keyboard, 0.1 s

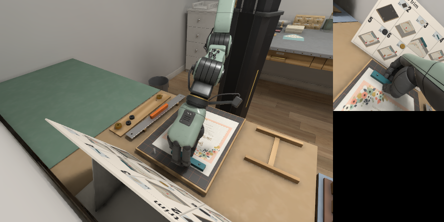R 50 433 317, 0 100 0, -59 0 -81, 14, tips 20 40 148, 31 73 150, 9 73 149, -13 51 68. Base. Camera 476, -2 62 78, 100 4 0

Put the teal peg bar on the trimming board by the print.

> x14 thumb -1 -8 3 index 0 4 1 middle 0 4 2 ring 0 1 0
